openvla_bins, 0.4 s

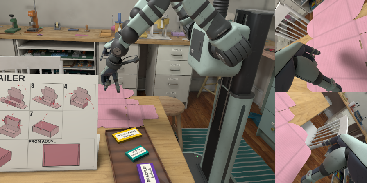R -151 -175 1234, -6 91 41, -99 -1 -12, 61, tips 13 -11 103, 13 89 104, 5 37 62, -8 33 55. L -114 -8 986, 6 98 19, 67 10 -74, 60, tips 13 11 103, 13 -88 104, 5 -37 62, -9 -34 56. Base. Camera 1271, 6 -91 -41

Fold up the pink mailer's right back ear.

128 128 128 128 128 128 192 128 128 128 128 128 128 128 128 128 128 128 128 95 126 192 153 176 154 191 128 128 128 128 128 128 128 128 128 128 128 128 128 128 128
